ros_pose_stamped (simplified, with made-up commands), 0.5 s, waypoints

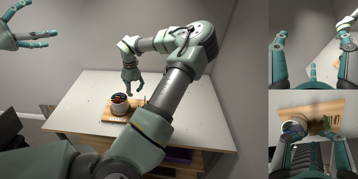R 479 -312 179, 1 -1 -100, -84 -54 -1, 36, tips 0 -26 147, 23 13 147, -22 13 146. L 486 -26 527, 61 -79 -7, -79 -61 -3, 142, tips 0 82 147, 71 -41 147, -71 -41 147. Camera -64 -255 672, 74 -9 -66, -18 -98 -6
right_pose: {position: {x: 0.4792, y: -0.3120, z: 0.1792}, orientation: {x: -0.877, y: 0.480, z: -0.007, w: 0.001}}
right_gripper: {position: 0.0362}
right_thumb: {thumb_x: 0.0000, thumb_y: -0.0262, thumb_z: 0.1466}
right_index: {index_x: 0.0231, index_y: 0.0135, index_z: 0.1466}
right_middle: {middle_x: -0.0219, middle_y: 0.0126, middle_z: 0.1464}
left_pose: {position: {x: 0.4862, y: -0.0256, z: 0.5267}, orientation: {x: 0.653, y: -0.332, z: 0.617, w: 0.288}}
left_gripper: {position: 0.1421}
left_thumb: {thumb_x: 0.0000, thumb_y: 0.0820, thumb_z: 0.1466}
left_index: {index_x: 0.0711, index_y: -0.0410, index_z: 0.1465}
left_middle: {middle_x: -0.0711, middle_y: -0.0410, middle_z: 0.1465}

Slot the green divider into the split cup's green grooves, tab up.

right_pose: {position: {x: 0.4576, y: -0.3706, z: 0.1715}, orientation: {x: -0.978, y: 0.209, z: 0.000, w: -0.001}}
right_gripper: {position: 0.0361}
right_thumb: {thumb_x: 0.0000, thumb_y: -0.0260, thumb_z: 0.1465}
right_index: {index_x: 0.0229, index_y: 0.0135, index_z: 0.1466}
right_middle: {middle_x: -0.0218, middle_y: 0.0123, middle_z: 0.1464}
left_pose: {position: {x: 0.4863, y: -0.0258, z: 0.5267}, orientation: {x: 0.653, y: -0.331, z: 0.617, w: 0.288}}
